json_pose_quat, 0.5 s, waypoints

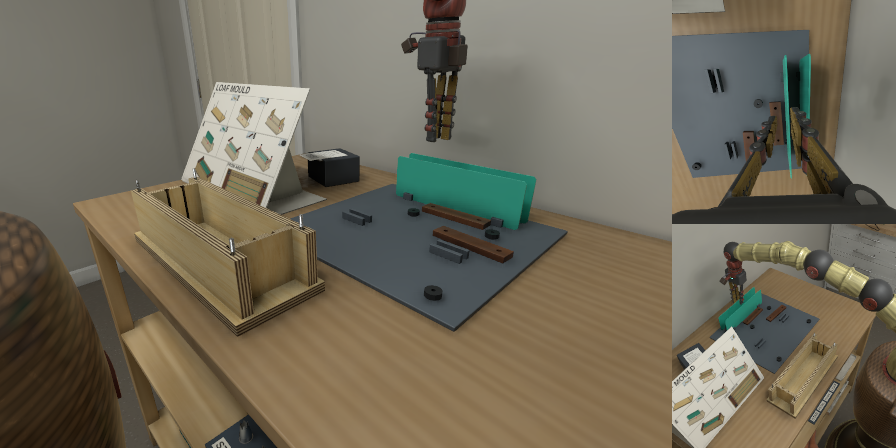R 879 67 181, 5 0 -100, 100 3 5, 22. Base. Camera 189 -411 325, 59 70 -40, 76 -65 -1
{"arm": {"position": [0.879, 0.067, 0.181], "rotation": [0.019, 0.695, 0.719, 0.019], "gripper": 0.022}, "base": [0.000, 0.000, 0.000]}

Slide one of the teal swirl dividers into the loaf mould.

{"arm": {"position": [0.877, 0.067, 0.183]}, "base": [0.010, -0.001, 0.000]}
